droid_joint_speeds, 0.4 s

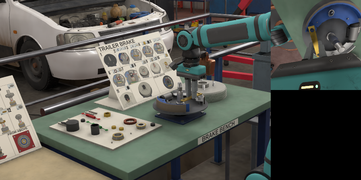R joints 16 -23 126 0 77 88, 401 -98 903, 0 0 -100, 97 -24 0, 17. Camera -313 1446 1466, 51 -81 -30, -85 -52 -5

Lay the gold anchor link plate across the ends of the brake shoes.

[0.00, 0.01, 0.03, 0.00, -0.02, 0.00, 0.91]
